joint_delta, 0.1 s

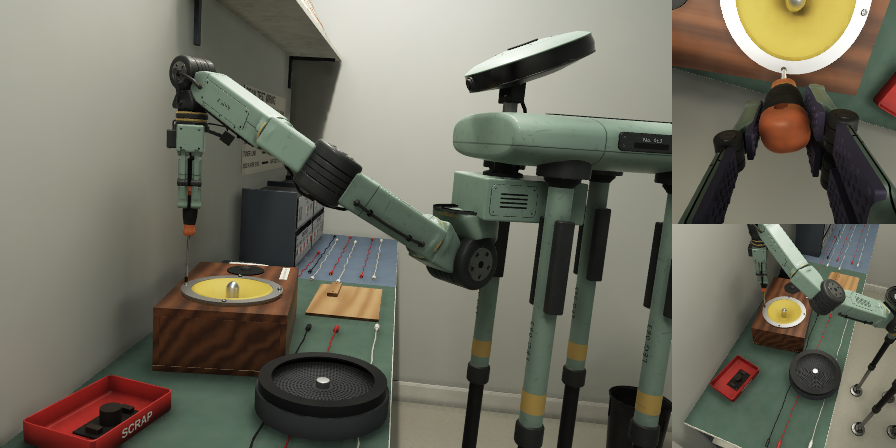R joints -28 116 73 61 73 116 135, 785 -65 318, 0 0 -100, -7 100 0, 31. Torso joints 611. Base. Camera 615 1114 462, -11 -98 -15, -99 10 7

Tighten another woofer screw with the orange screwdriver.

R497499502504499497729469 B500500500
